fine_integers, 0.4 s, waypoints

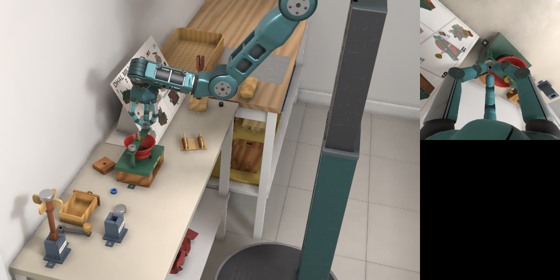R 540 15 176, 0 0 -100, -18 98 0, 15, tips 0 -16 153, 13 8 153, -14 8 152. Base. Camera -30 1494 1229, 18 -79 -58, -97 -25 4
54031,1528,17617,2802,-31288,-78,1479,0,-1585,15291,1340,774,15283,-1365,788,15225,0,0,0

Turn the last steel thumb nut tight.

53848,1425,17359,17279,-26241,-29,1488,0,-1478,15207,1237,772,15381,-1368,786,15256,-4,0,0
